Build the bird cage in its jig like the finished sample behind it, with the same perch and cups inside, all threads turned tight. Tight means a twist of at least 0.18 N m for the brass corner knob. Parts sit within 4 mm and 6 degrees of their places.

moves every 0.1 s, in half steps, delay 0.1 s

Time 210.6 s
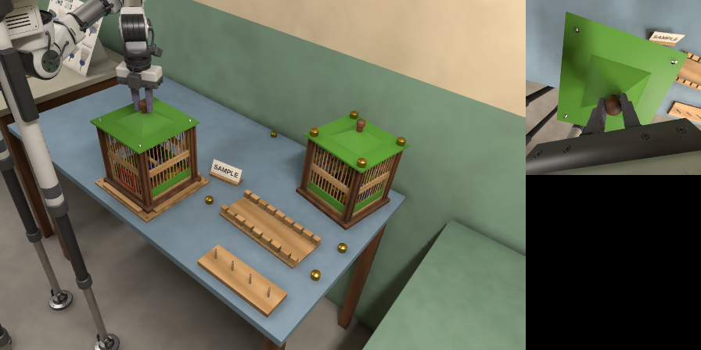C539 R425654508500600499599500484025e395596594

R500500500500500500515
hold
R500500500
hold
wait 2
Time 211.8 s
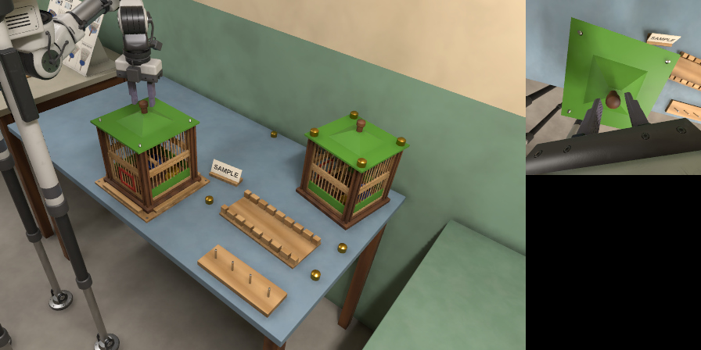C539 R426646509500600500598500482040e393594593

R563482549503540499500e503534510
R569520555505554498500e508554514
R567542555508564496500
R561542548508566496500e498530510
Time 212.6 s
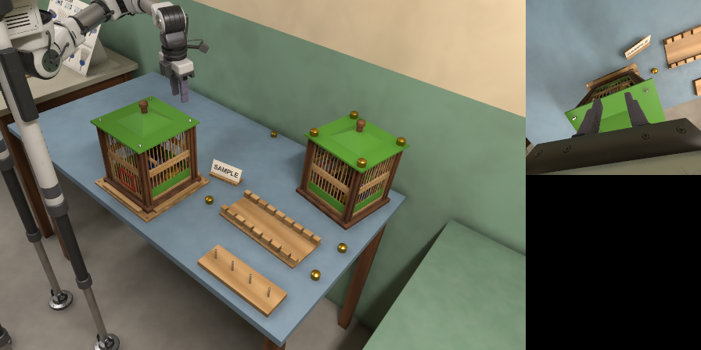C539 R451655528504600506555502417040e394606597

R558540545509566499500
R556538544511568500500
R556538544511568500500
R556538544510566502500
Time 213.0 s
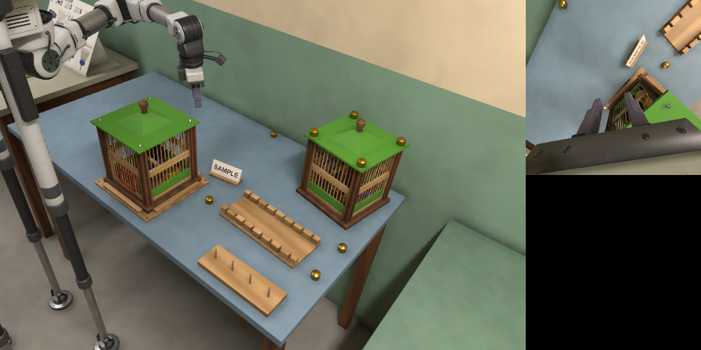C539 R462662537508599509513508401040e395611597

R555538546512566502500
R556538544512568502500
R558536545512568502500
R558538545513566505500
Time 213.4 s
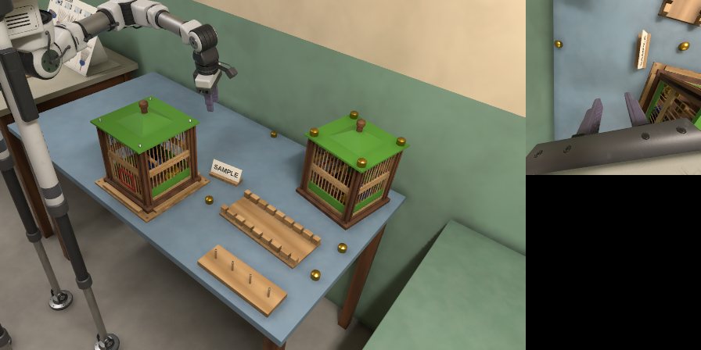C539 R474670546511599512467515407040e397614596

R555538546513566505500
R556538544513566505500
R555536546515566506500
R558538545517566506500e519516490
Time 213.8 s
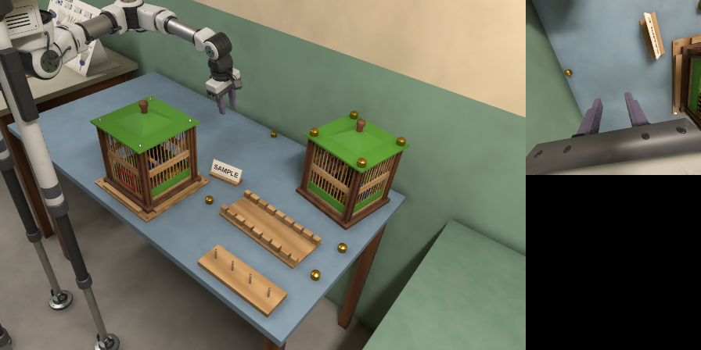C539 R485678555514598516430521432040e401616595

R556538544516566508500
R556538544516564508500
R556536544516564508500
R556536544516566508500
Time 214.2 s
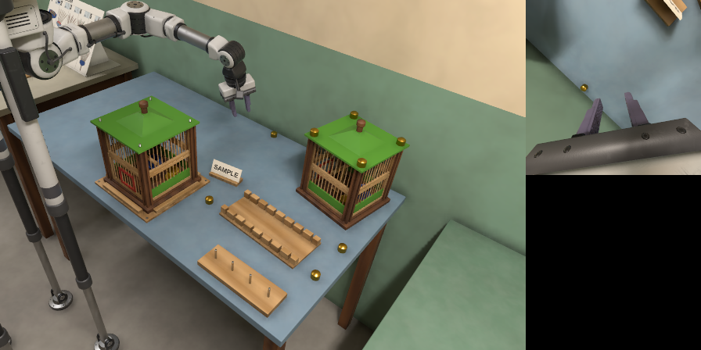C539 R496685564516597520407522472040e406619592

R558538545517566511500
R558538545517564511500
R557538542517564511500
R555538546517564511500
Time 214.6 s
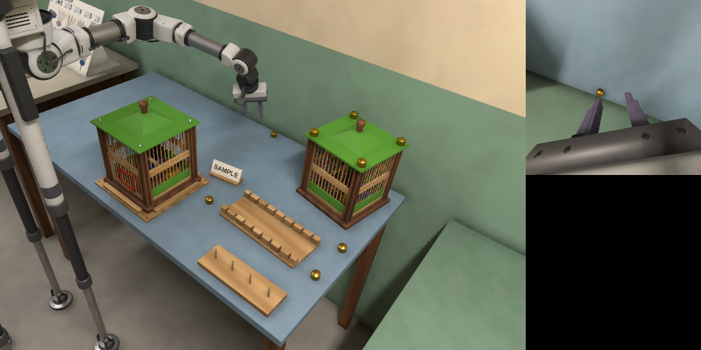C539 R508693573519595523403515517040e412622587

R561540548519564511500
R567546550519560511500
R564550547515548510500
R554554544512534507500
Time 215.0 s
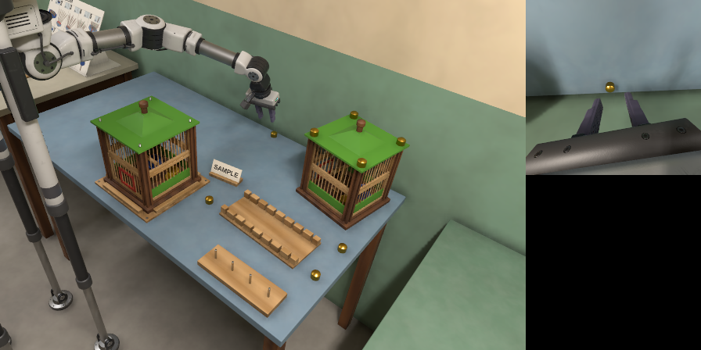C539 R520702583521594526417504555040e420627579

R538548531508520503500
R522540517
R509522505500502500500
hold
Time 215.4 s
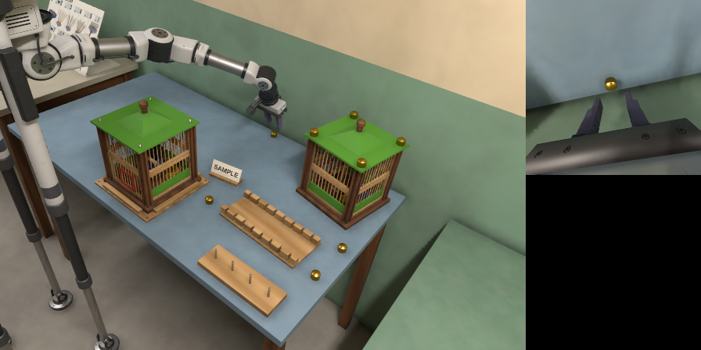C539 R526710587522594527422500563040e425633573

hold
R500500500
hold
R502510501
R502524501
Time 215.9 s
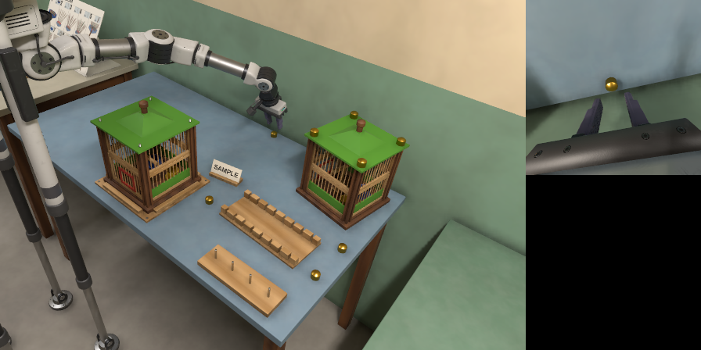C539 R526711587523594527422501563040e425633572

R503540503
R501546503
R502542501
R500532500
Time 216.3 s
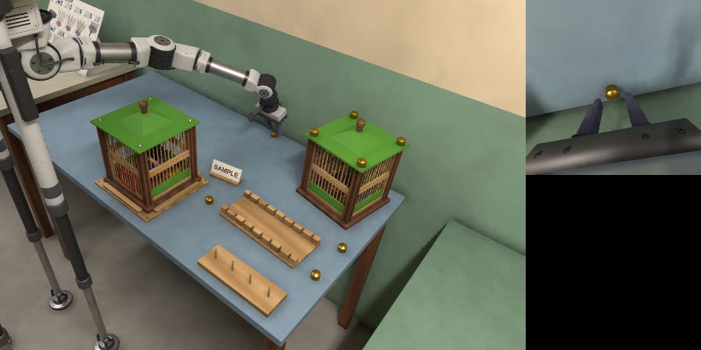C539 R526719588522594527422501563040e426638569

R500518500501502498500
R500508500
hold
hold
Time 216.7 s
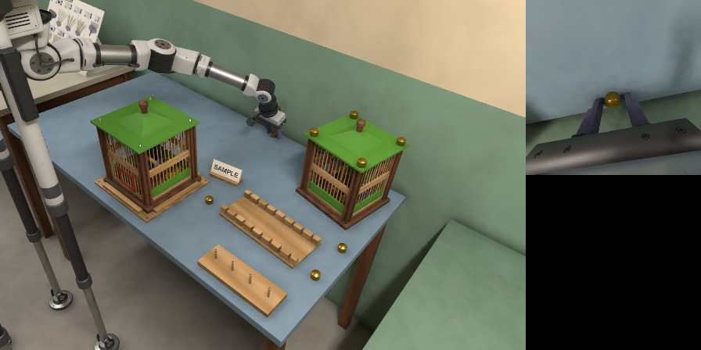C539 R526721588523593527423501563040e426640569

R500500500500500500460
hold
hold
hold
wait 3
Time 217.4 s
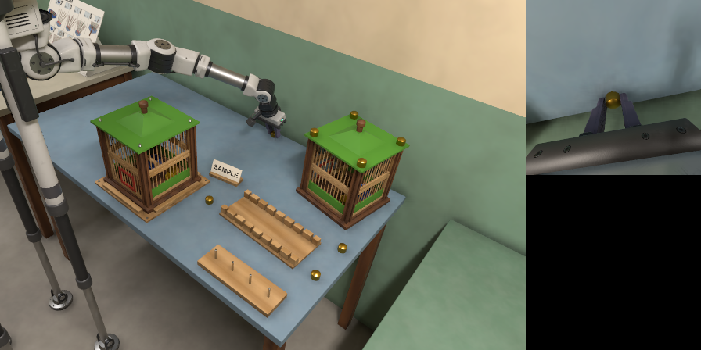C539 R526721588523593527423501563025e426640569

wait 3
R500472500
R497442497500496500500
R474414490500486500500
R446412480500472500500
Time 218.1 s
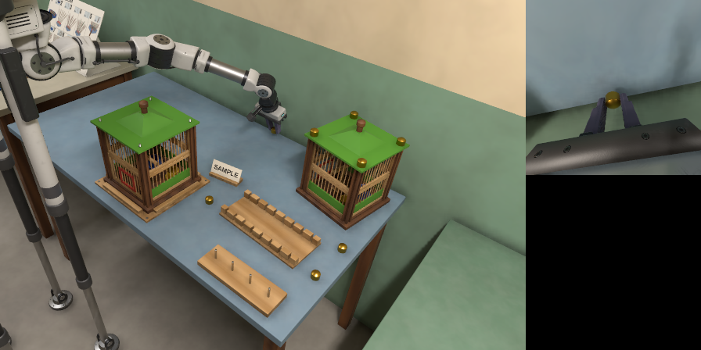C539 R525712587522593528420501560025e424634573

R426424475500452500500
R419442470499434502500e474458531
R421456471499424502500
R425460472499422502500
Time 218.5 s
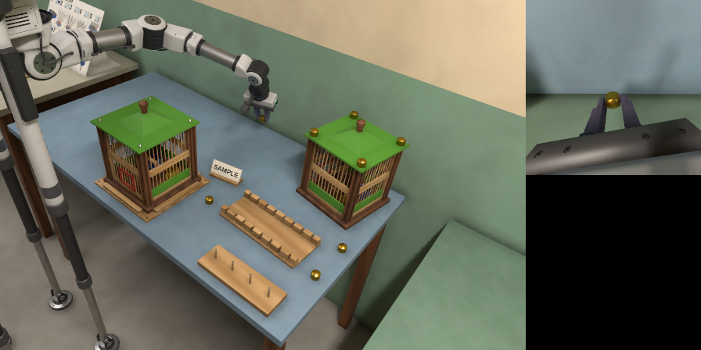C539 R510699581510593534403501525025e418624581

R427460473499424502500
R428462471499424502500
R428462471500422500500
R428462469500422500500
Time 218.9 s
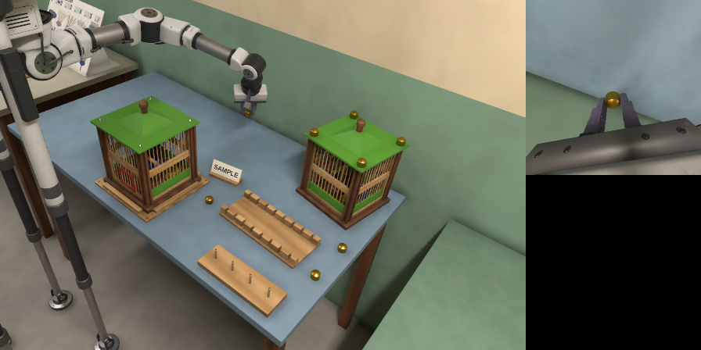C539 R495691576491593535404501473025e416619583

R428460469499424502500
R429460467497424501500e482476515
R429460467499424502500e478458513
R429460467500422500500e476444513
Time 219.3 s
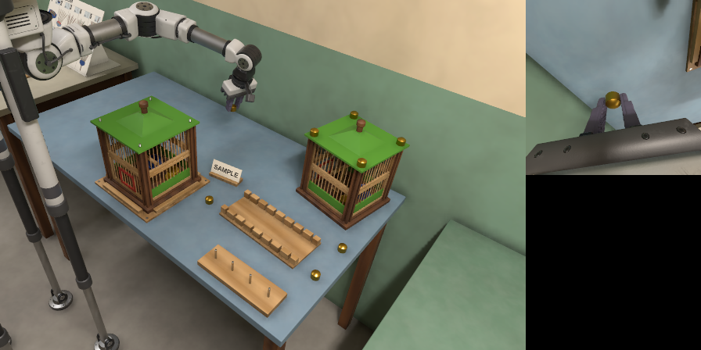C539 R481683570475594525429500429025e412614586

R432460464500422500500e471450515
R432460464497422501500e462464522
R433462462497424501500
R434462465499422502500
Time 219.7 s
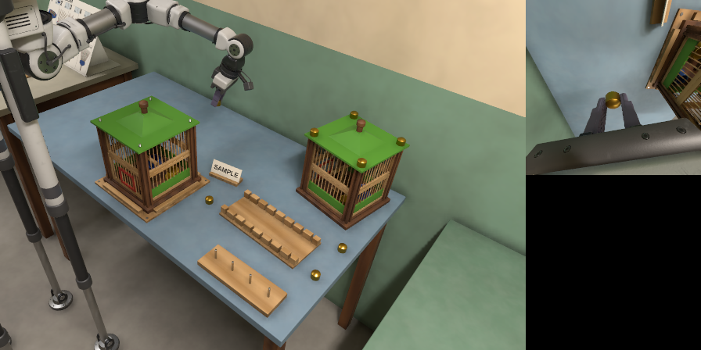C539 R468676563466593509474500403025e405606590

R435460463500422500500
R437460464498422499500
R437460464498424499500
R439460463497424501500e427484531
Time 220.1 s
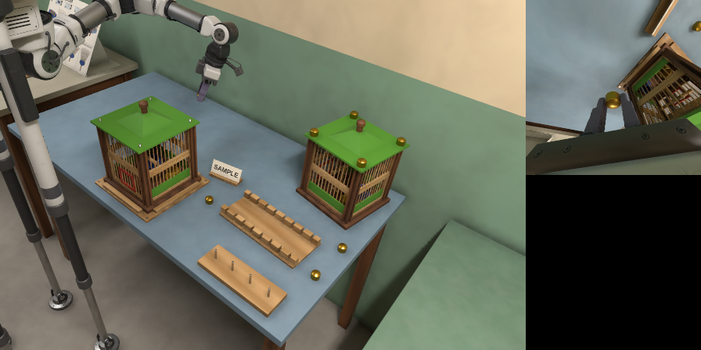C539 R455668556466594491526500403025e392601596

R441460463499424502500e424482527
R440460465497424501500e417476523
R440460465497424501500e411464516
R440460465497424501500e405476516
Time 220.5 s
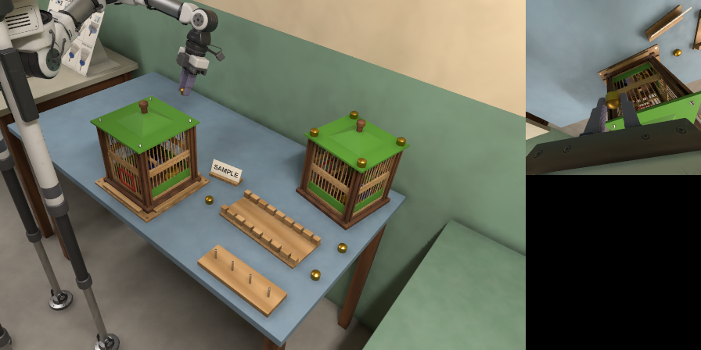C539 R443660549474593475571500429025e376595601

R440458465500424500500e400492516
R438458466500426500500e397500513
R432458464498436499500e397488502
R431464466497452501500e409494498
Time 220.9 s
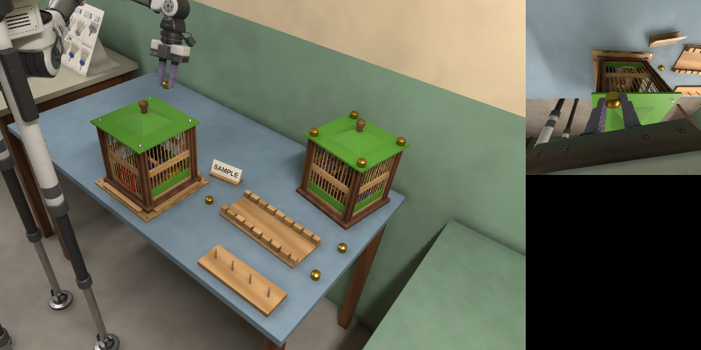C539 R431651542490593465596500471025e355593603

R444484473499472502500e438516505
R464506482499486502500e467528507
R484512492
hold
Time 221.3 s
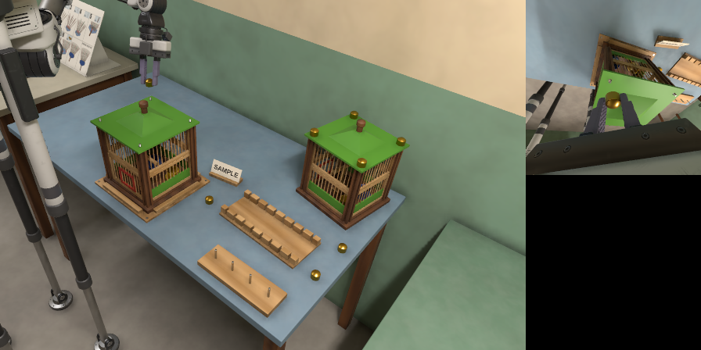C539 R422651538494593464599500485025e346596604

hold
hold
hold
R501518503
R501534503
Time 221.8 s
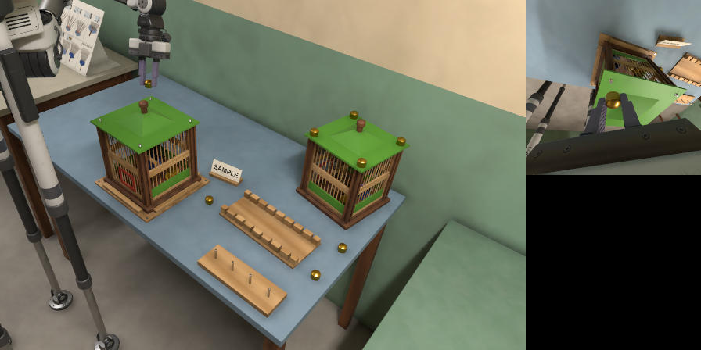C539 R422651538494593464599500485025e346596604

R499542502
R499538502
R500528500
R500518500
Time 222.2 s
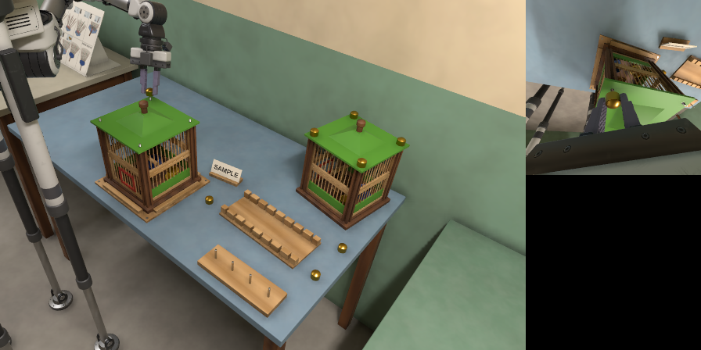C539 R422659539494593464599500485025e347599604

R500514500
R500512500
hold
hold
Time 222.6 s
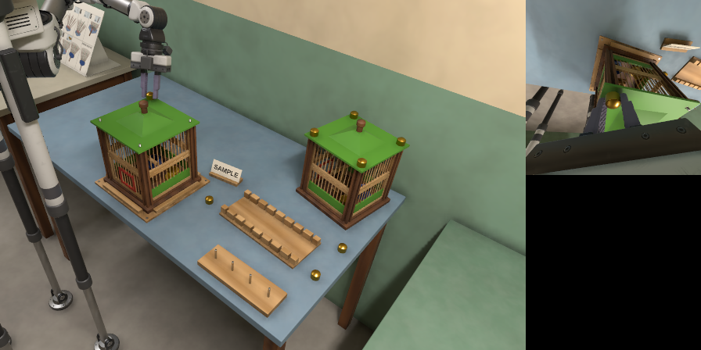C539 R422661539494593464599500485025e347600605

hold
R500502500500500500510
R500502500500500500508
hold
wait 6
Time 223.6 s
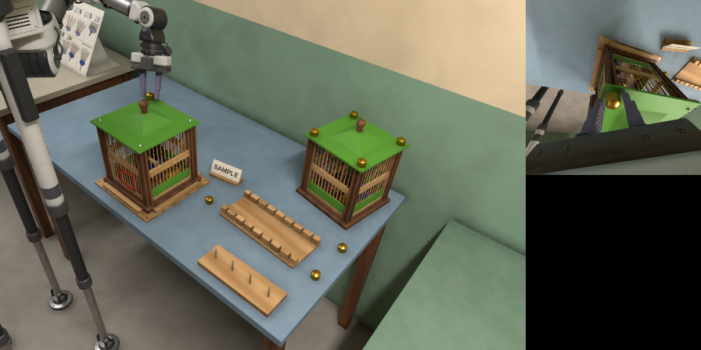C539 R422661539494593464599500485033e347600605

R500500500507500498500
R499502502517500495500
R501502503527500495500
R500502504534500495500e528460489
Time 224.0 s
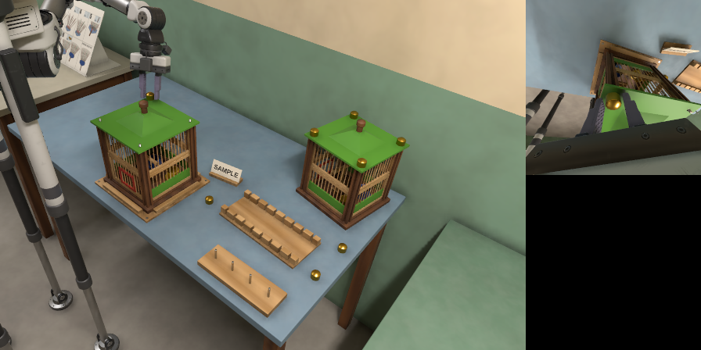C539 R422662539496596473599500485033e349595603

R500502504534500494500e537482492
R500502504532500495500e536498501
R500502504525500495500e532500499
R501500503518500496500e526500499
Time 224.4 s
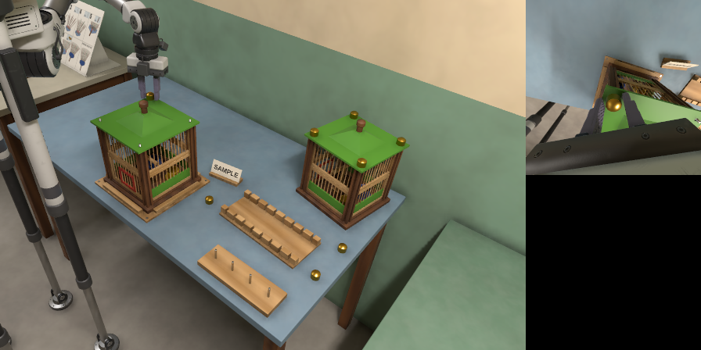C539 R422662540499600495599500485033e355592603

R502500501511500498500
R500500500
hold
R498500499499500502481
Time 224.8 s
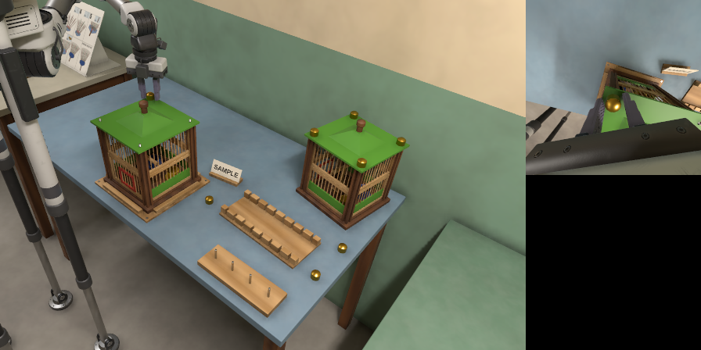C539 R422662540500600500599500485033e357592602

hold
hold
hold
hold
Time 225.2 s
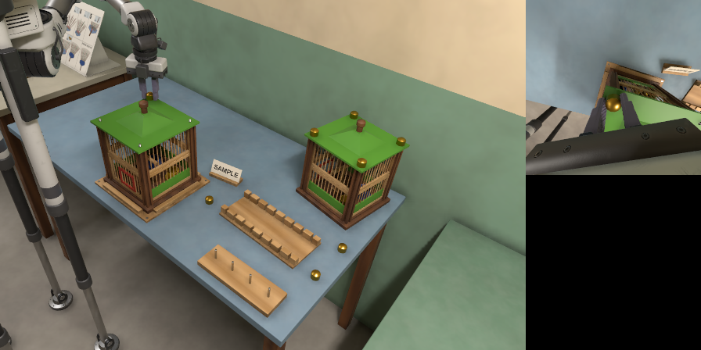C539 R422662540500600500599500485025e358592602

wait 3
R500500500500544500500
R500500500498586499500e504542512
R500500500498610499500
R500500500500612500500
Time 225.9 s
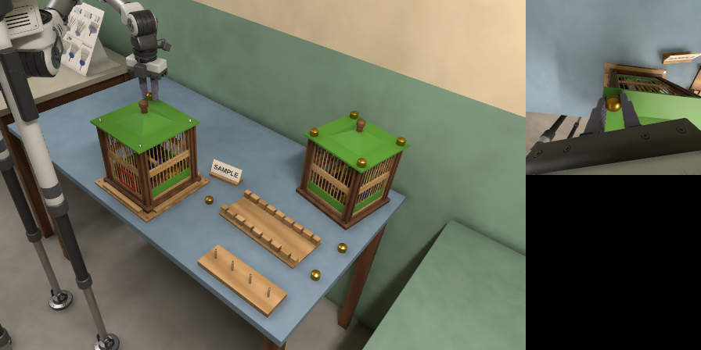C539 R422662540500600499587500450025e358598604

R500500500500614500500
R500500500500614500500e508548512
R500500500500612500500
R500500500500612500500
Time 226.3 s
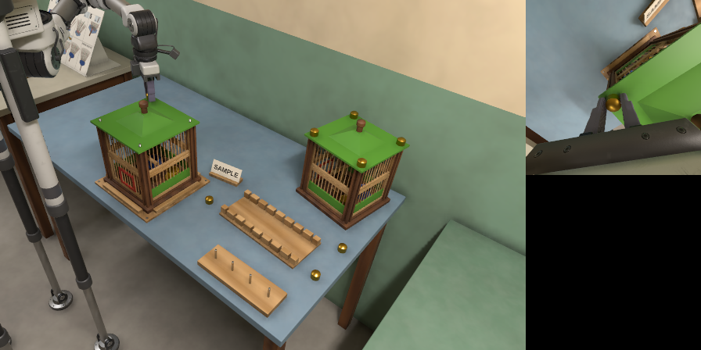C539 R422662540500600499527500404025e361606606

R500500500499612502500
R500500500499612502500
R499500502499612502500e511542504
R499500502498614499500
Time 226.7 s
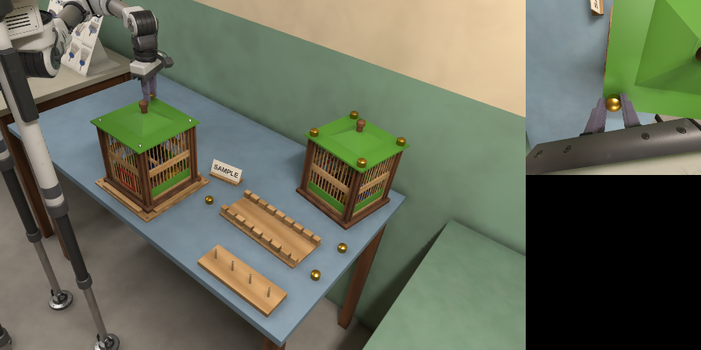C539 R422662540499600500452499412025e363614607

R499500502498614499500e498506499
R499502502500614500500
R499502502502612501500
R499502502501612503500e502496501
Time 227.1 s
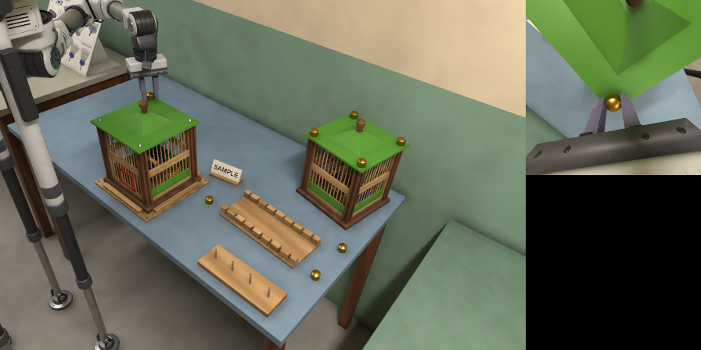C539 R422662540500600499404500471025e363617607

R499502502499612502500e499484497
R499502502500612500500
R501502503500614500500e500504500
R501502503500614500500e501494498
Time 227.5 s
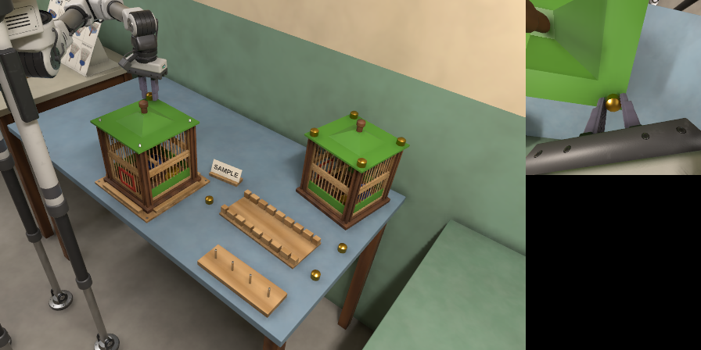C539 R422662540500600499411500546025e363616607

R502502501500612500500
R502502501502612501500e502496501
R502502501500614500500e498492499
R502502501500614500500
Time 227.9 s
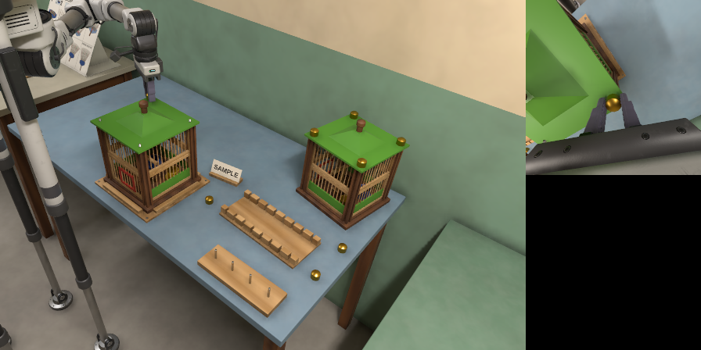C539 R422662540500600500469500595025e363615607

R502502501500612500500
R502502501500608500510
R502502501500586500508
R502502501500556500500
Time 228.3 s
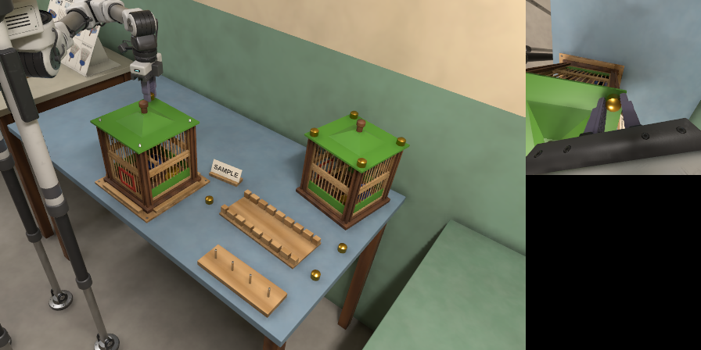C539 R422662540500600500542500591025e364620607

R502502501500522500500
R502502501500492500500
R500500500500448500500
R498498499500408500500
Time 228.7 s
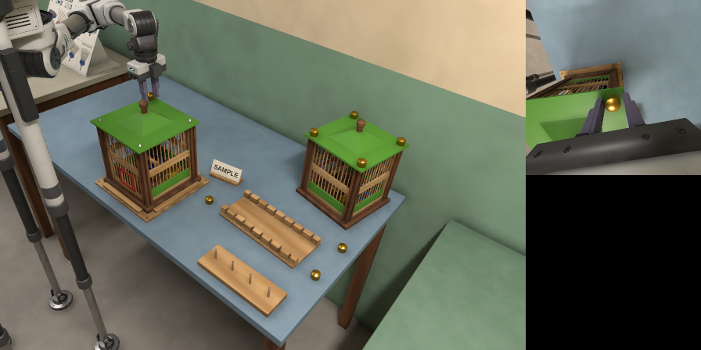C539 R422663540500600500551500586033e364620607

R498500499500386500500
R500500500500380500500
R500500500500380500500
R500500500500380500500
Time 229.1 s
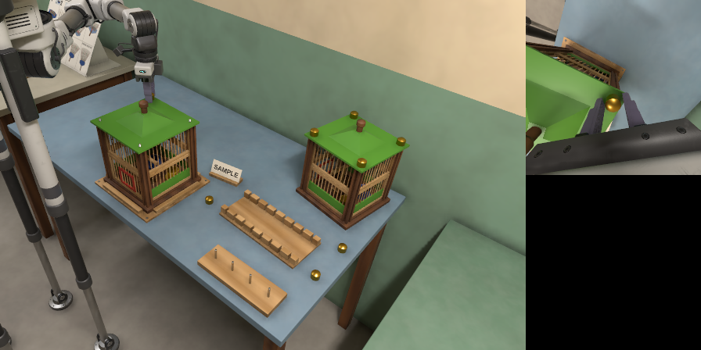C539 R422663540500600500477500597033e362612607

R500500500500380500500
R500500500500380500500
R500500500500382500500
R500500500500382500500
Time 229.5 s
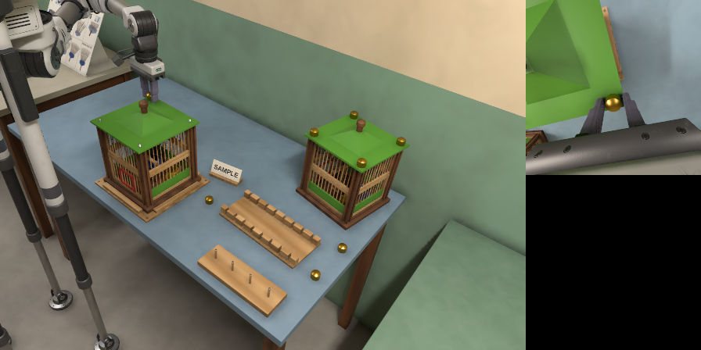C539 R422663540499600499413500549033e360604606

R500500500500380500500
R500500500500380500500
R500500500501380498500
R500500500501380498500e495474490
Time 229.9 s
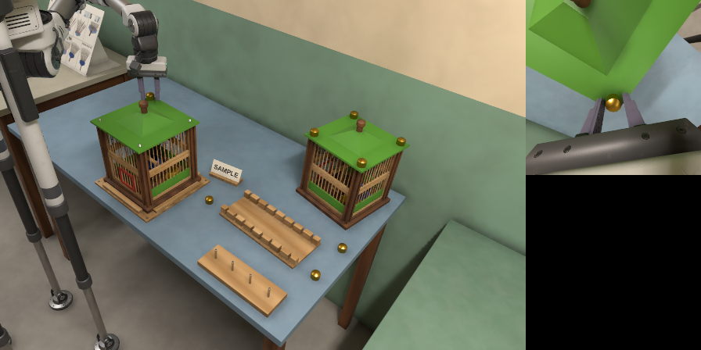C539 R422663540499600499405499470033e358595603

R498500499500382500500e500492496
R500500500500382500500e501496498
R500500500500380500500e500502500
R500500500500380500500e498500499
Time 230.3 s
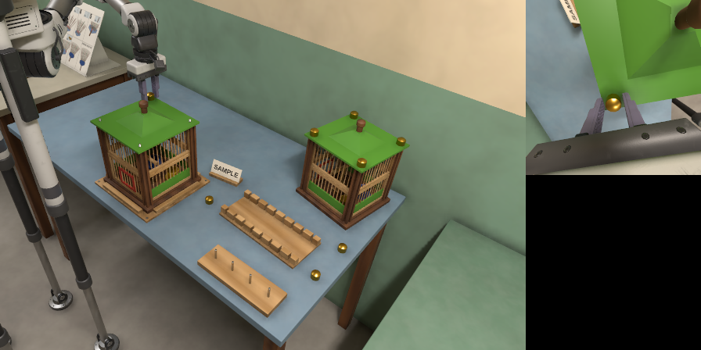C539 R422663540500600499456499410033e358593603

R500500500500380500500e499508504
R500500500500380500500e499494497
R501500498500382500500e501506503
R500500500500382500500e499496497
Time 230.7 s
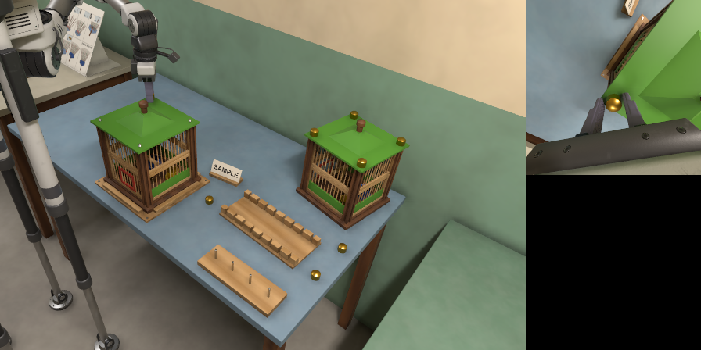C539 R422663540500600499537499407033e358594603

R500500500501380498500e500502500
R499500502502380501500e501496498
R500500500500380500500e504506500
R500500500500380500481e503502499
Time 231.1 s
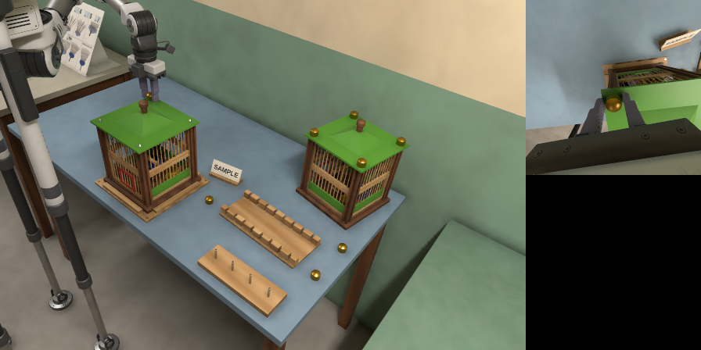C539 R422663540500600499593500463033e358594603

R500500500500380500500
R500500500500388500500e496466488
R500500500500426500500
hold
